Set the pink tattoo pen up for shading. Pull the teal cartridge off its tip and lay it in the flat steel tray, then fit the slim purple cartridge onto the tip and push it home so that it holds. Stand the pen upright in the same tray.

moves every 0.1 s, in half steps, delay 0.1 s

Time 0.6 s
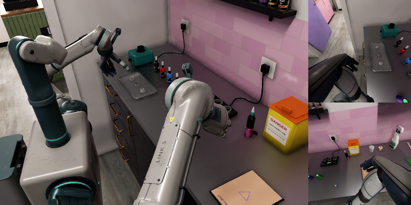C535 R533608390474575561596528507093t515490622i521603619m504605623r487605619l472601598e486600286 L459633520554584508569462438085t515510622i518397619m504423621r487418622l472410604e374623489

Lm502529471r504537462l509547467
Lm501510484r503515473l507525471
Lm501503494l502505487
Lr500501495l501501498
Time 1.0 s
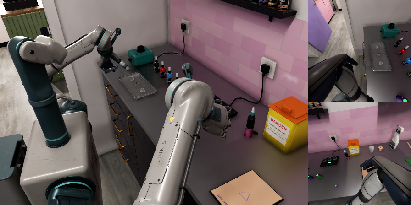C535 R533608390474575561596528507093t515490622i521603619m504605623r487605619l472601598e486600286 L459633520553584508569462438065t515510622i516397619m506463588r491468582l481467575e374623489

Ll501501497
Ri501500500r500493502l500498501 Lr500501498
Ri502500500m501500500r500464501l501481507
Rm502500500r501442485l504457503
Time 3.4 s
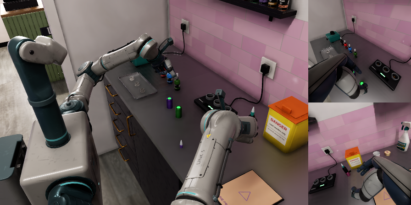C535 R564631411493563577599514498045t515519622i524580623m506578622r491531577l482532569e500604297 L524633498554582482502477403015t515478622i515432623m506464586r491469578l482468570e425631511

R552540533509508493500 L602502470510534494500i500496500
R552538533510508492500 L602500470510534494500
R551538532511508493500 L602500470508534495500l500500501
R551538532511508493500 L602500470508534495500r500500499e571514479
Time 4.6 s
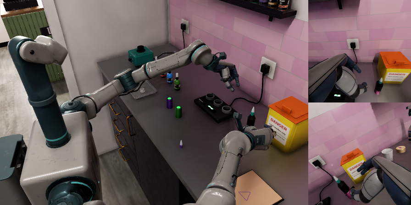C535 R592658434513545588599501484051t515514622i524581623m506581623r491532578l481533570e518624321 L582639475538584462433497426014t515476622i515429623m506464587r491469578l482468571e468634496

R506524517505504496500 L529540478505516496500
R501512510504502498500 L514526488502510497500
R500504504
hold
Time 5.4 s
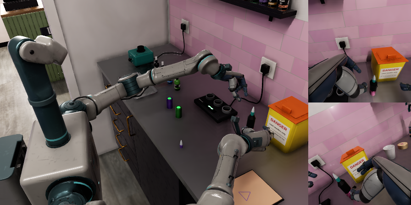C535 R593663438516542589598500482051t515514622i524581623m506581623r491532578l481533570e519631325 L587646471535585460425500434014t515476622i515429623m506464587r491469578l482468571e472638493

R507514527 L513516489
R510522541 L521526484
R514526550 L526534480e518516481
R513528552 L524536479e519522479
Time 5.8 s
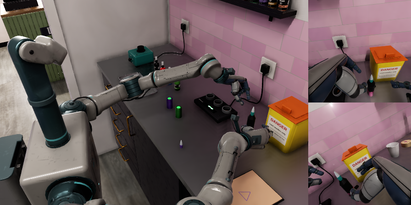C535 R595666444516542589598500482051t515514622i524581623m506581623r491532578l481533570e520633331 L591651468535585461425500434014t515476622i515429623m506464587r491469578l482468571e473639491

R512526551 L521534480e515516483
R511522544 L516530484e510512487
R509518540 L514526485
R506516534 L512522488
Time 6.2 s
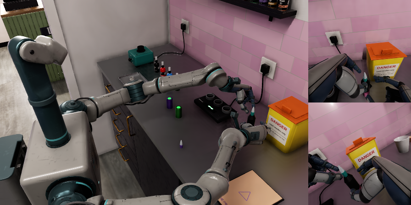C535 R597672455516542589598500482051t515514622i524581623m506581623r491532578l481533570e520637344 L595658464535585460425500434014t515476622i515429623m506464587r491469578l482468571e477643487

R504514528 L510520492
R503510518 L507514492
R502504508 L502506497
hold
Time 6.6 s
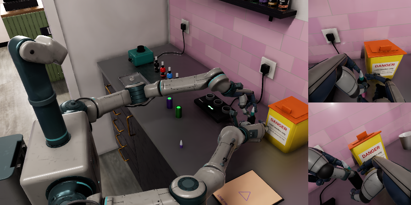C535 R598674461516542589598500482051t515514622i524581623m506581623r491532578l481533570e519639352 L597662462535585460425500434014t515476622i515429623m506464587r491469578l482468571e478645485

hold
Rt500502500i500502500m500499500
Rt500513500i500491500m500488500
R501498498t500512500
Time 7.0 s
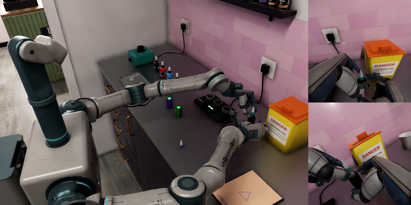C535 R598674461516542589598500482050t515515622i524582623m506580623r491532578l481533570e519640352 L597662462535585460425500434014t515476622i515429623m506464587r491469578l482468571e478645485

Rm500489500
Rt500492500i500491500
Rt500505498i499493499m500496499l501500500
Rt502520493i499488497m500491496r500499496l502499497
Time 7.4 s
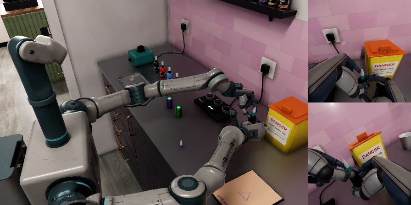C535 R598674460516542589598500482032t515521623i524569623m506567623r491532578l481533570e519639352 L597661462535585460425500434014t515476622i515429623m506464587r491469578l482468571e478645485

Rt504535486i498483495m499484493l502499496
Rt503533487i498482495m499483493r500499496
Rt503531487r500499496l502499496
Rr500499496l501499496
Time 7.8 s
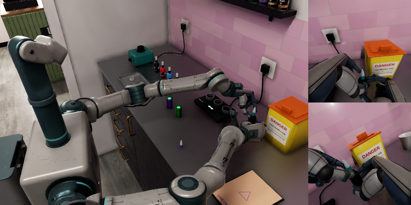C535 R598674460516542589598500482025t515525621i523566623m505565622r491531574l482531566e519639352 L597661462535585460425500434014t515476622i515429623m506464587r491469578l482468571e478645485

Rt503530488i498485496m500486494r500499496
Rt503526490i498486496m500488495r500499496l501500496
Rt502523492i499489497m500490496r500499496l501500496
Rt502519494i499490498m500492497r500499496
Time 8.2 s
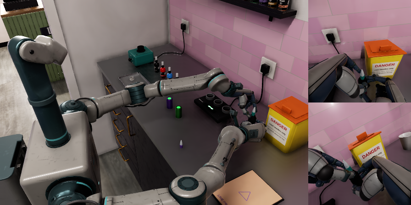C535 R598674460516542589598500482025t515525622i523566623m506565622r492529570l483530561e519639352 L597661462535585460425500434014t515476622i515429623m506464587r491469578l482468571e478645485

Rt501517495i499491498r500500496l501500497
Rt501516495i499491498m500493497r500500496
Rt501515496i499492498m500493498r500500496l500501499
hold
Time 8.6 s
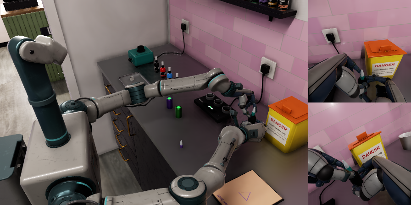C535 R598674460516542589598500482026t515524622i524566623m506565622r492529566l483530557e519639352 L597661462535585460425500434014t515476622i515429623m506464587r491469578l482468571e478645485

Rt501519494i499491498m500492497r500500497
Rt502521493i499490497m500491496
Rt502522493
Rt502524492i498488497m500489496
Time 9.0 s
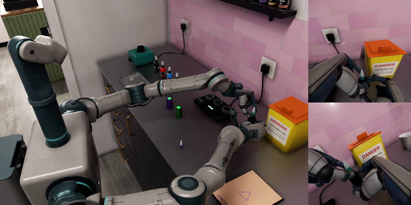C535 R598674460516542589598500482026t515524622i524565622m506565622r492529564l483531557e519639352 L597662462535585460425500434014t515476622i515429623m506464587r491469578l482468571e478645485

Rt502526491i498487497m499488496
Rt503528490i498486497m499487496
Rm499488496 Lt500499500i500498500
Rt502526491i498487497 L501500498t500495500i500502500
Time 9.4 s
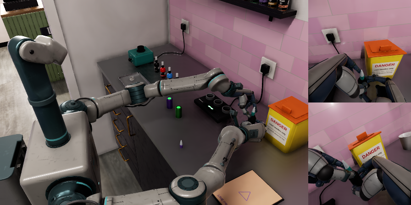C535 R598674460516542589598500482026t515524622i524565623m506565622r492529564l483531557e519639352 L597661462535585460425500434014t515476622i515429623m506464587r491469578l482468571e478645485

Rt502523492i499489497m500490496 L502498497
Rt502519494i499491498m500492497 L502498497t500496500
Rt501517495i499492498m500494497 Lt500496500i500502500
Rt501515496i499493499m500494498 Li500502500
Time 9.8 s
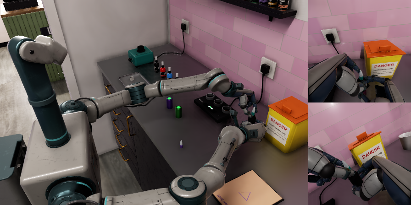C535 R598674460516542589598500482026t515524622i524565623m506565623r492529564l483531557e519639352 L597661462535585460425500434009t516471622i515431623m506464587r491469578l482468571e479645485

Rt501514496m500494498 Lt499496500i500503500
Lt499496500i500503500
Rt501513497i499493498 Li500503500
Rm500494498 Lt500496500i500504499
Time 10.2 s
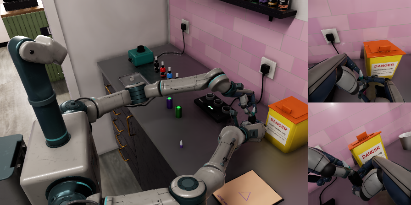C535 R598674460516542589598500482027t515524622i524566623m506565623r492529564l483531557e519639352 L597661462535585460425500434002t515466622i515434623m506464587r491469578l482468571e479644485

Li500505499
Rt501515496 Lt500497500i500502500
Rt502517495i499492498m500493497 Lt500501500i499495501
Rt502519494i499491498m500492497 Lt501492496i501504499m500501498r500500498l501500499
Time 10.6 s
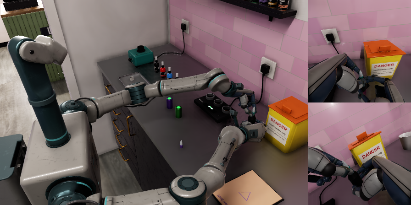C535 R598674460516542589598500482027t515524622i524566623m506565623r492529564l483531557e519639352 L597661462535585460425500434000t515464622i516437622m506464587r491469578l482468571e479644485

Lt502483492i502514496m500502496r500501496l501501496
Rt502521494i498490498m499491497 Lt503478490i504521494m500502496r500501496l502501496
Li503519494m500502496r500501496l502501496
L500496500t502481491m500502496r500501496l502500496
